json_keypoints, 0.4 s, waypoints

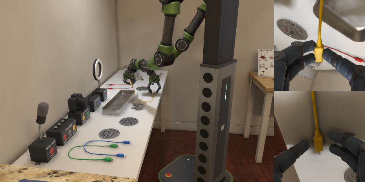R 477 -73 22, 13 -12 -98, 80 59 4, 30, tips 0 -24 145, 12 23 146, -12 23 146. L 601 82 111, 42 -51 -75, 56 80 -23, 8, tips 0 12 145, 12 -14 146, -12 -12 147. Base. Camera -756 1328 653, 68 -66 -32, -70 -71 -3
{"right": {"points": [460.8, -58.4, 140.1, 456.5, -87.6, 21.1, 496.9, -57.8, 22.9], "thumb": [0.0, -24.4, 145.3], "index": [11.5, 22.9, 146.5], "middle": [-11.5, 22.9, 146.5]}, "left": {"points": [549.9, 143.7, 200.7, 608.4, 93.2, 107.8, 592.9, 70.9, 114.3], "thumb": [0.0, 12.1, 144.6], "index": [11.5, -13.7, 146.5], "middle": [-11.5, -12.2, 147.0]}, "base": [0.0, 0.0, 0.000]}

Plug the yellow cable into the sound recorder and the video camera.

{"right": {"points": [460.7, -58.5, 136.1, 457.6, -86.4, 17.2, 495.0, -59.3, 18.8], "thumb": [0.0, -20.4, 145.3], "index": [11.5, 18.9, 146.5], "middle": [-11.5, 18.9, 146.5]}, "left": {"points": [549.6, 143.4, 201.0, 605.9, 89.8, 109.1, 594.7, 73.8, 113.7], "thumb": [0.0, -9.5, 133.9], "index": [11.5, 4.2, 138.5], "middle": [-11.5, 8.7, 137.1]}, "base": [-0.1, 0.1, 0.000]}
